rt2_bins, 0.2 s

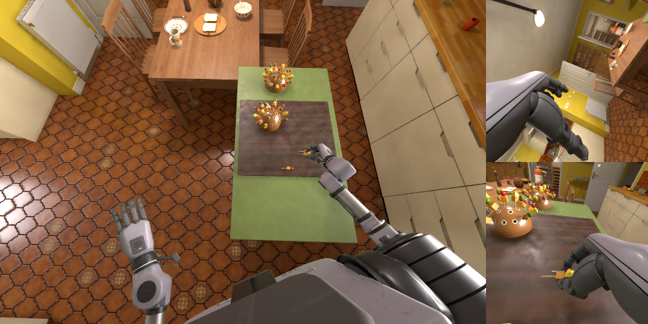R 373 -436 62, 29 33 -90, 73 -68 -1, 2, tips 15 34 124, 21 56 126, 5 45 63, -12 43 55, -28 40 51. L 331 315 261, 68 42 -61, -73 29 -62, 96, tips 15 12 123, 26 -105 124, 5 -106 125, -16 -106 122, -40 -102 103. Base. Camera 209 -18 840, 29 -11 -95, -35 -94 0

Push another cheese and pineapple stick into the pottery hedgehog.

0 116 123 125 152 132 127 255 128 128 128 128 128 128 128 128 128 128 128 128 128 128 128 128 128 128 128 128 128 0 128 128 128 128 128 128 128 128 128 128 128 128 128 128 128 128 128 128
